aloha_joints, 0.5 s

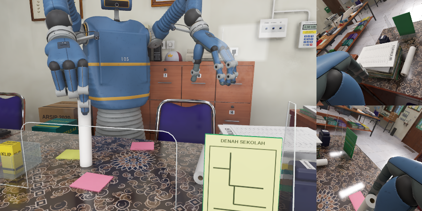R joints 130 20 -2 89 5 0 -12, 830 -449 194, 7 10 -99, 98 -21 5, 16, tips 28 48 198, 28 107 200, 11 72 101, -19 69 90. L joints 126 9 36 87 92 36 -103, 824 86 256, 0 0 -100, -100 0 0, 154, tips 26 17 196, 37 -167 199, 7 -168 200, -22 -169 194. Torso joints 279. Camera 1500 -602 319, -83 53 -19, 54 84 0
[2.199, 0.164, 0.627, 1.512, 1.612, 0.623, -1.802, 1.00, 0.026, 0.017, 0.196, 0.037, -0.167, 0.199, 0.007, -0.168, 0.200, -0.022, -0.169, 0.194, 2.277, 0.346, -0.040, 1.556, 0.090, 0.005, -0.207, 0.10, 0.028, 0.048, 0.198, 0.028, 0.107, 0.200, 0.011, 0.072, 0.101, -0.019, 0.069, 0.090, 0.279]

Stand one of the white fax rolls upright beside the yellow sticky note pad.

[2.199, 0.164, 0.627, 1.512, 1.612, 0.624, -1.803, 1.00, 0.026, 0.017, 0.196, 0.037, -0.167, 0.199, 0.007, -0.168, 0.200, -0.022, -0.169, 0.194, 2.276, 0.354, -0.040, 1.550, 0.086, 0.000, -0.210, 0.18, 0.027, 0.036, 0.198, 0.027, 0.116, 0.200, 0.011, 0.071, 0.106, -0.019, 0.068, 0.094, 0.279]
